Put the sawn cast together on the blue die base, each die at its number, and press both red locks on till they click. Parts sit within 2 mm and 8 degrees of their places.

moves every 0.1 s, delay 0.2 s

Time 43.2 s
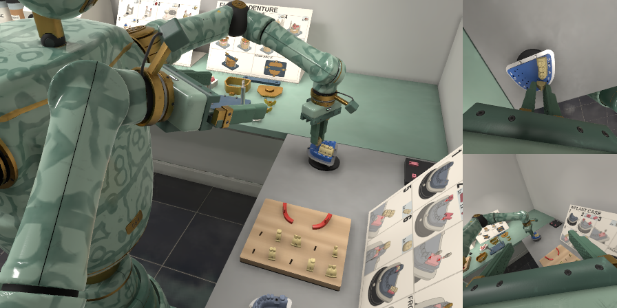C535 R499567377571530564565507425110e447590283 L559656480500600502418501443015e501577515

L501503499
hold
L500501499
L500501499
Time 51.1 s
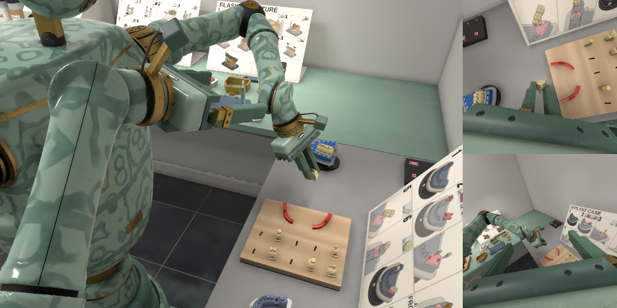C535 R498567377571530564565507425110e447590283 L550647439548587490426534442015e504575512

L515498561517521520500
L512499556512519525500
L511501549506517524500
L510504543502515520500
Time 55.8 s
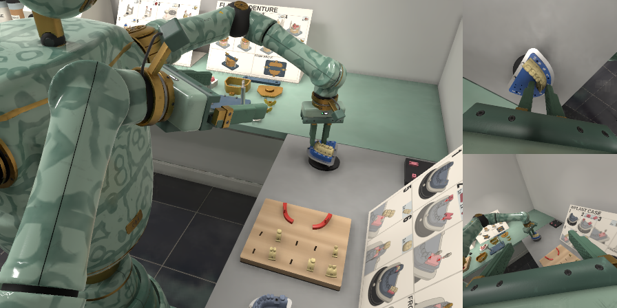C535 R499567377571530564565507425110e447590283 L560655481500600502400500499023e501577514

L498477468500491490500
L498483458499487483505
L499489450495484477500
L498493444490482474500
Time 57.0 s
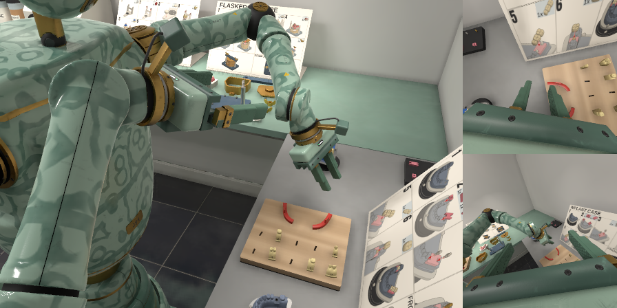C535 R499567377571530564565507425110e447590283 L555648412545588482442513419035e517574492

L488508443500479528500
L487509448506481528505
L488511452508484523500
L489513458507487517497
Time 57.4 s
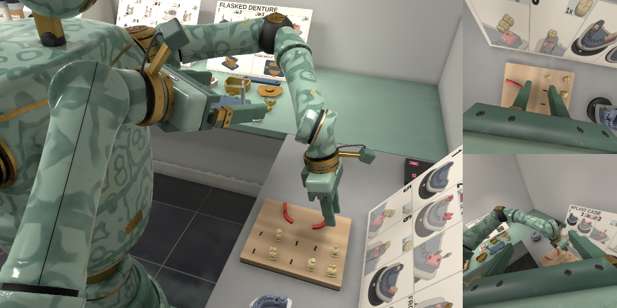C535 R499567377571530564565507425110e447590283 L551651389513599493467497406040e523574463

L491517468505490510500
L495518478503493505500
L498517489
L500513495
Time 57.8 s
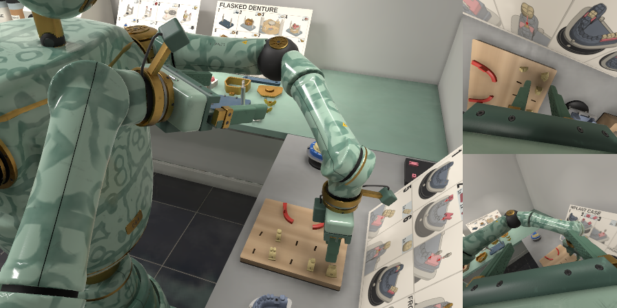C535 R499567377571530564565507425110e447590283 L548658377500600500480500402037e521580441

L500507499
hold
hold
hold
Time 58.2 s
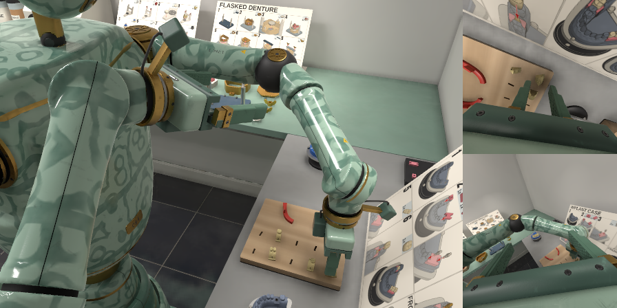C535 R499567377571530564565507425110e447590283 L547661376500600500480500402037e521583439

hold
hold
L500499501
hold
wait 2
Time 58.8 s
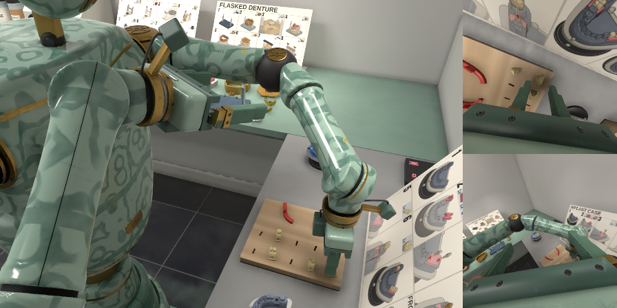C535 R499567377571530564565507425110e447590283 L548661376500600500480500402037e521582439

L500508501500499500494
L501516502500498500490
L501516501
L500511501500499500496
L500506500
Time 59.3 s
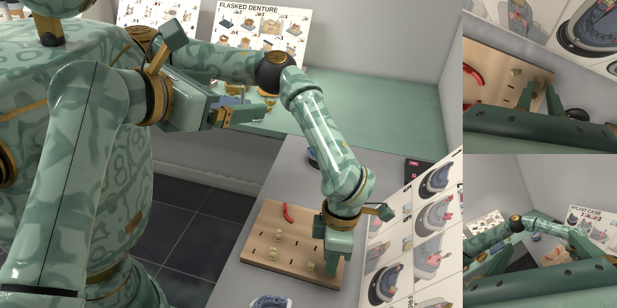C535 R499567377571530564565507425110e447590283 L548666377500600500482500402027e521586439

hold
hold
hold
L499500501500500500478
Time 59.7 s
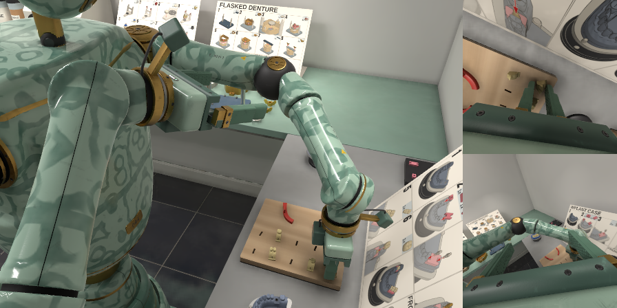C535 R499567377571530564565507425110e447590283 L548668377500600500482500402023e520587438

hold
hold
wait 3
L500493501
L500485502500501500500
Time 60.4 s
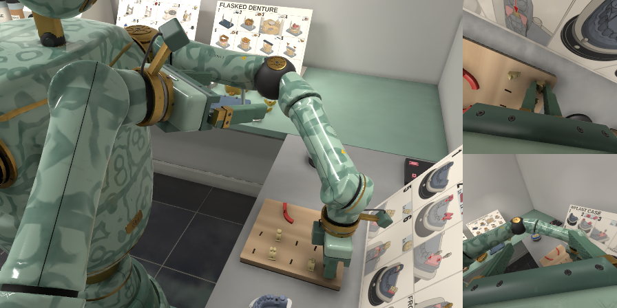C535 R499567377571530564565507425110e447590283 L548668377500600500482500402016e521587438

L501477507498505498500e504480515
L503474514497509496500e506478525
L506474525495514490500
L509476533493518485500
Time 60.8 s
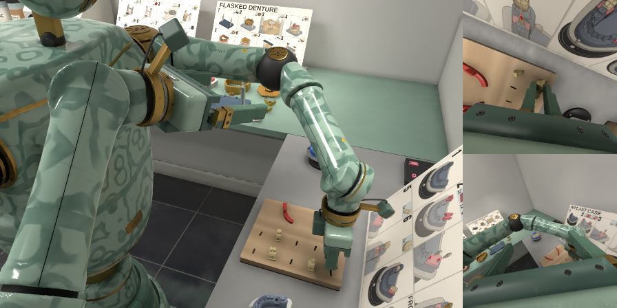C535 R498567377571530564565507425110e447590283 L549660380503600498476498403016e522580444

L510480540493521480500
L511485542494522477500
L511489544498523475500
L511491546504524476500
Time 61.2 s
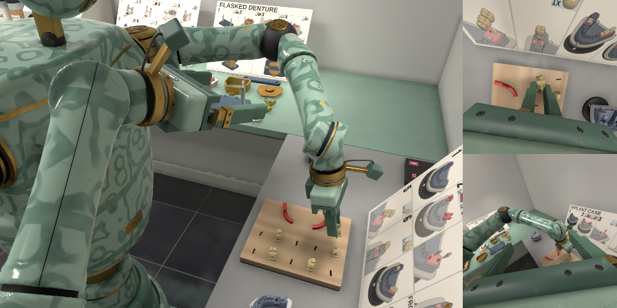C535 R498567377571530564565507425110e447590283 L554651397531593482445502416016e523574470

L510493549511525481500
L509494552516526486500
L509495554520526490500e483493536
L509495554522526491500e482493533
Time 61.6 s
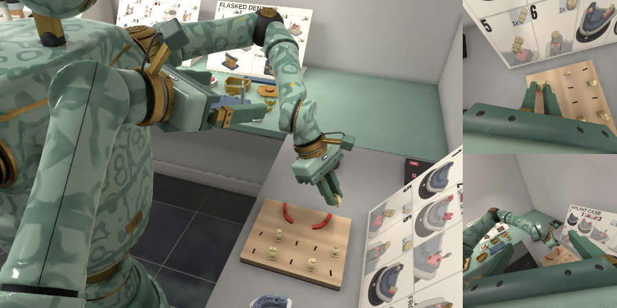C535 R499567377571530564565507425110e447590283 L557648416546587481425527440016e517575492

L509496553523526493500e481494531
L508496553523526495500e479498531
L508495553523526497500e478505530
L508496554523526501500
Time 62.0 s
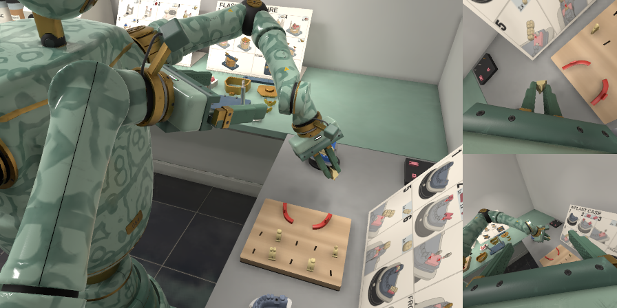C535 R499567377571530564565507425110e447590283 L561646441549587491413548491016e508572506

L507498553521525508500
L505498551518524515500
L503499550513524521500
L502500549509523523500
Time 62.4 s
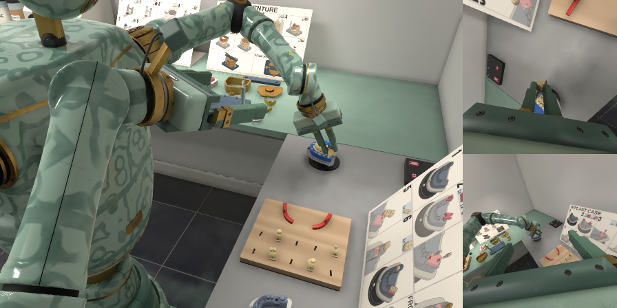C535 R499567377571530564565507425110e447590283 L563646460537593499412536530015e500574515

L502503546505521522500
L502506542502519518500
L503510534500516512500
L503513526500512506500
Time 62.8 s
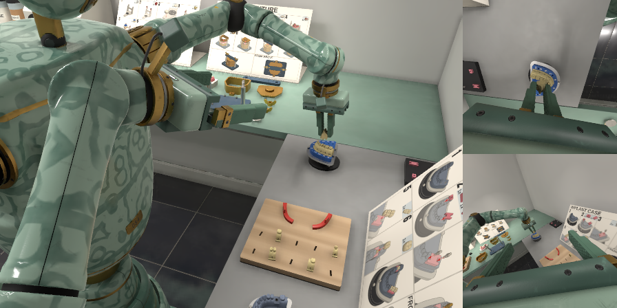C535 R499567377571530564565507425110e447590283 L563647481505600499421504561015e499575516

L502515515
L501513506500502501500
L500509501
L499504500
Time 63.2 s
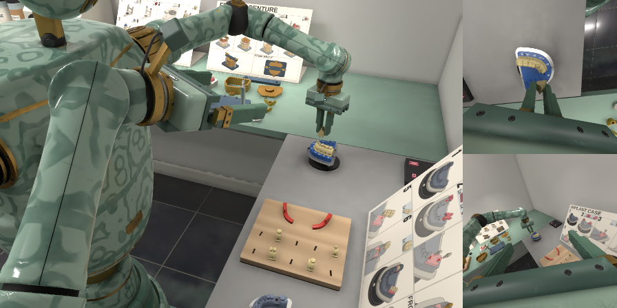C535 R499567377571530564565507425110e447590283 L564653487501600498426502567015e500577515

L500501500
hold
hold
hold
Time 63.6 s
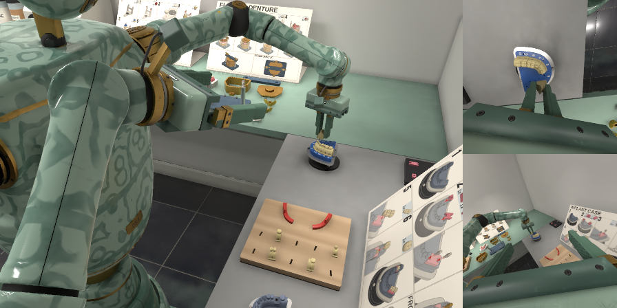C535 R499567377571530564565507425110e447590283 L564654487501600498426502567015e501577515

L499500499501500500500
L497501498
L496502497502500501500
L496503496502500501500
L497503496502500501500
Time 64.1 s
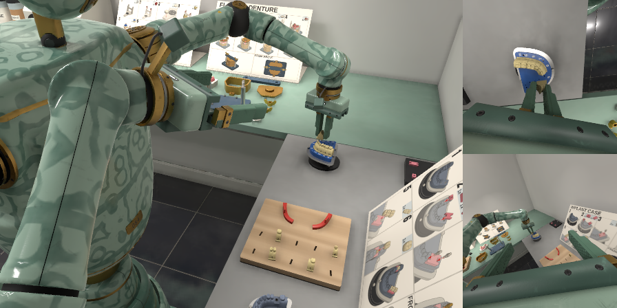C535 R499567377571530564565507425110e447590283 L563655486500600500426500567015e501577515

L497503497
L497503498
L498503499
L499502499e502497498
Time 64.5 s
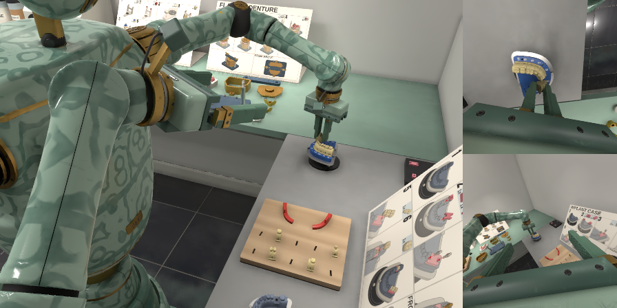C535 R499567377571530564565507425110e447590283 L562656485499600502426498567015e502577514

L499501499
L499501499
L499502500
L500502500
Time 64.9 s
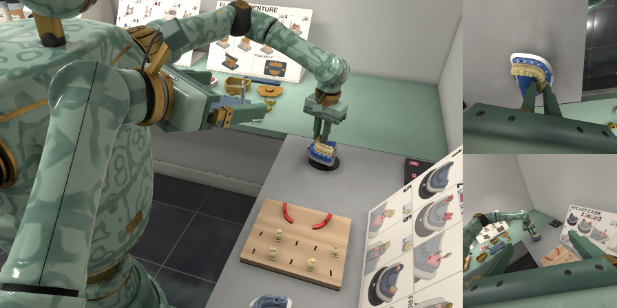C535 R499567377571530564565507425110e447590283 L562657484499600502426498567015e502577514

L500503500
L500503500
L499504501
L499504500
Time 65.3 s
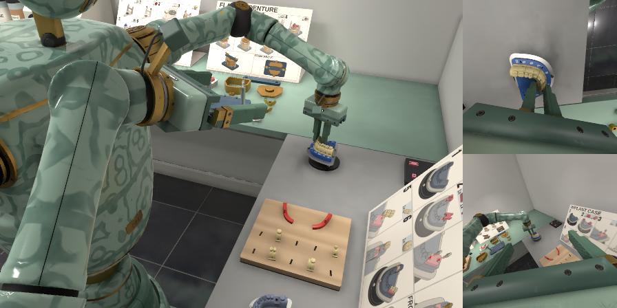C535 R499567377571530564565507425110e447590283 L562659484499600502426498567015e502577514

L500503500
hold
hold
hold
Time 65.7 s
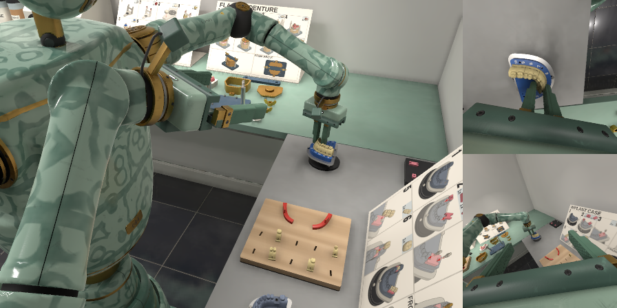C535 R498567377571530564565507425110e447590283 L562660485499600502426498567015e502578513

L500501500500499500515
L500501500500499500507
L499500500500500500500
L499499500
L500496500
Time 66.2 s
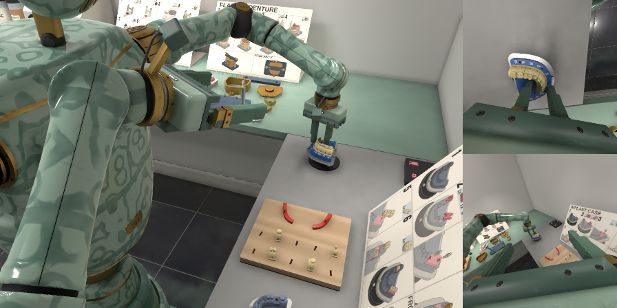C535 R499567377571530564565507425110e447590283 L562660485499600502426498567022e502578513

L500489499
L499482495500498500500
L498476489500495499500
L498475478500489495500
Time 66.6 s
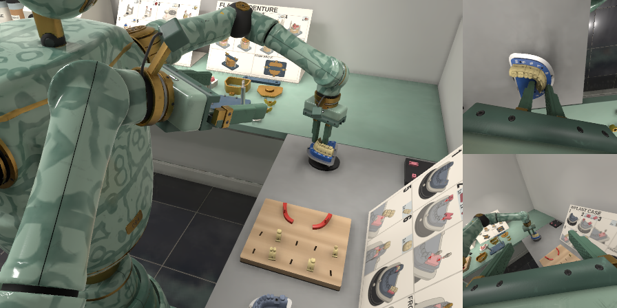C535 R499567377571530564565507425110e447590283 L562656484499600502425498566022e502577514

L498479466500482488500
L499485458498478482505
L499490455494476478500
L499494455490475478500e502495498
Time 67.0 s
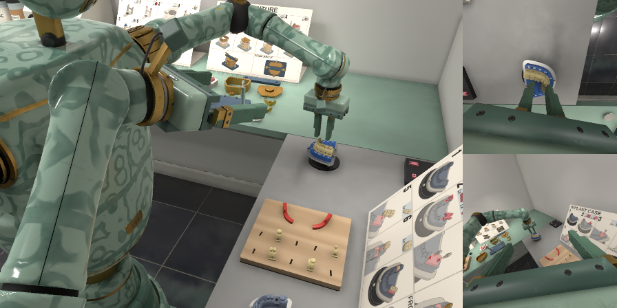C535 R499567377571530564565507425110e447590283 L562648471515599503413512548026e501574515

L499498455486474479500e505497494
L498499454482473483500
L497501452479473489500
L496502452478472495505
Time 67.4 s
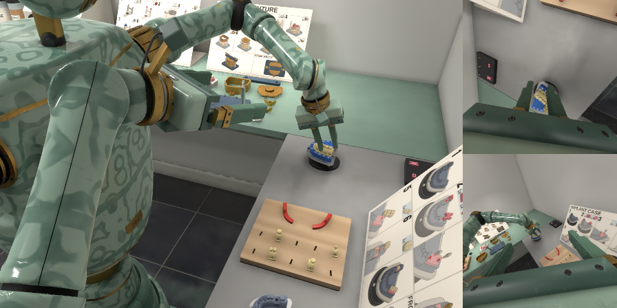C535 R498567377571530564565507425110e447590283 L562646455541591499410541515027e503573512

L494503452477472500500
L493503452477472505500
L493503452479472509500
L493503453482472514504
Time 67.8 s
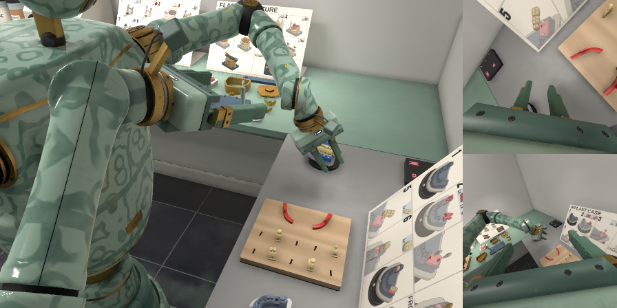C535 R499567377571530564565507425110e447590283 L560647432549587489418541459032e511574502

L491504455487473519500e520494455
L490505457492473523500
L490506458497474524500
L490509458501475523500
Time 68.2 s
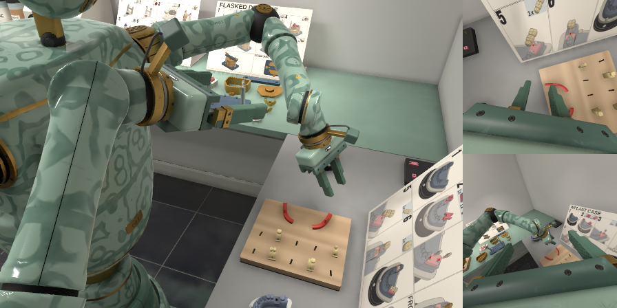C535 R499567377571530564565507425110e447590283 L557649413531594488437512424036e519572484

L490512458504476521500
L490514461505479517500
L492517469503483510500
L496518480502489504500
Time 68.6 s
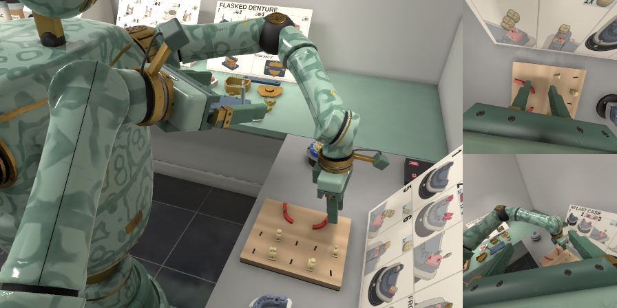C535 R499567377571530564565507425110e447590283 L554653397507600497462500407036e524574458

L499517491
L499512496500499500500
L500506499
L500501500
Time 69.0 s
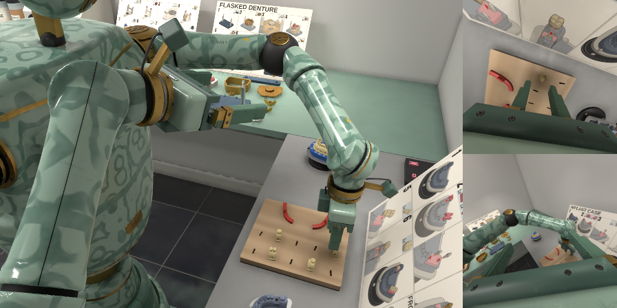C535 R499567377571530564565507425110e447590283 L552661390500600501475501403036e523579450

hold
hold
L500507501499500500494
L500514502499500500490
L499515502
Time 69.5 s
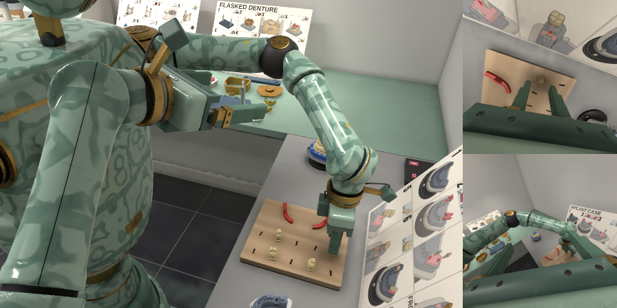C535 R499567377571530564565507425110e447590283 L552662389500600501475501403036e523580450

L500511501500500500496
L499506500
L499502499
hold
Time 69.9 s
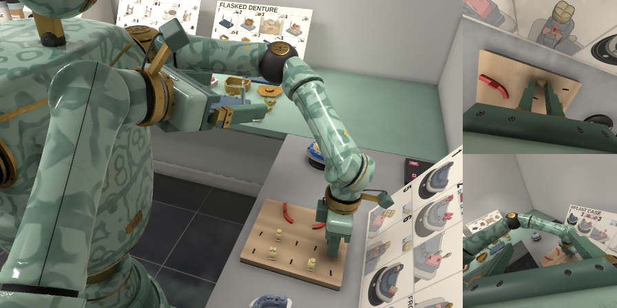C535 R499567377571530564565507425110e447590283 L552668390500600500475500403022e523583449

L500500500
L500500500500500500478
hold
hold
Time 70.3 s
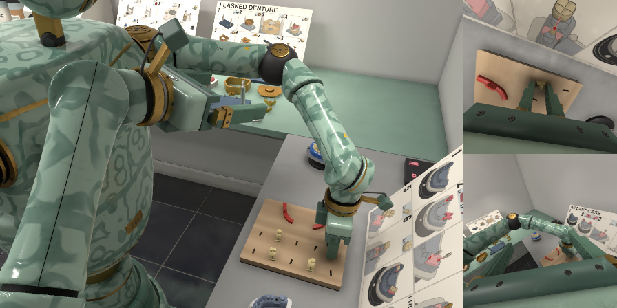C535 R499567377571530564565507425110e447590283 L552668390500600500475500403015e523584449

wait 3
L500492501
L500485503499502499500
L501477508498507498500
L503474515498513495500e502481524
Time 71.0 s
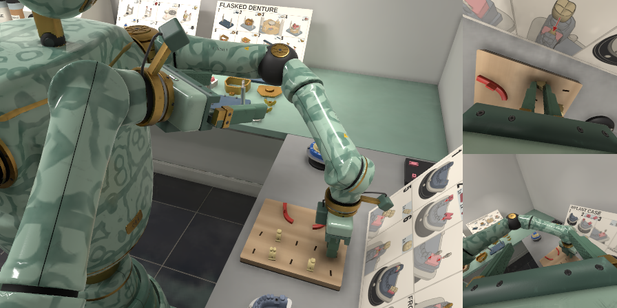C535 R499567377571530564565507425110e447590283 L552666390500600500475500403015e523582451

L506474524497520490500e500479538
L508477531496525485500
L510481535496527481500
L510486535498527479500
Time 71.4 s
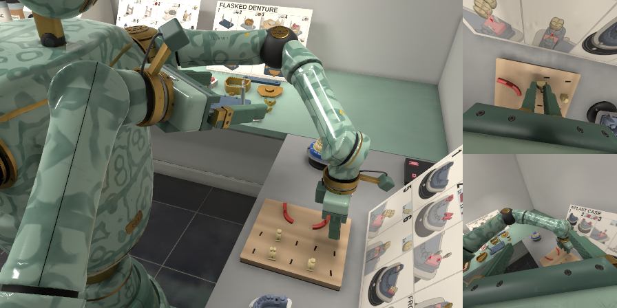C535 R499567377571530564565507425110e447590283 L555655399513599493449501414015e523574466

L510489534502526478500
L510491535505526478500
L510493536509527480500
L509494537513527483500
